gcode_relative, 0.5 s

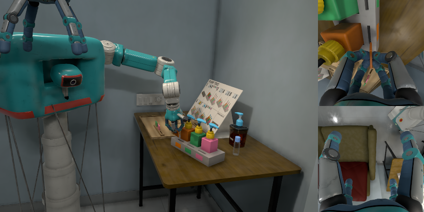R 513 -320 1215, 0 0 -100, 0 100 0, 126, tips 0 -73 123, 72 0 123, 0 72 123, -72 0 123. L 435 333 841, -1 31 -95, 33 -90 -30, 4, tips 0 9 122, 9 0 121, 0 -9 122, -9 0 121. Base. Camera 895 -562 1222, -51 82 -26, 84 53 3

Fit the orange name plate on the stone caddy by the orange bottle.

T2 G91 G1 X25.5 Y1.2 Z-5.1 A-0.2 B-0.6 C1.7 S0.0
T2 M100 (index) 0.8 1.0 0.8
T2 M100 (middle) -1.0 -0.2 0.1
T2 M100 (ring) -0.4 0.5 1.1
